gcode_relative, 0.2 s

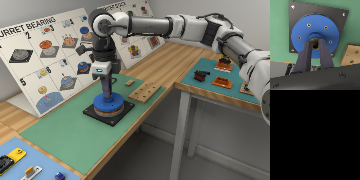R 720 3 76, 0 0 -100, 41 -91 1, 16. Base. Camera 311 434 453, 48 -69 -53, -82 -57 0

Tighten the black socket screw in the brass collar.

G91 G1 X-0.1 Y-0.1 Z-1.0 A0.1 B-0.1 C6.4 S15.7
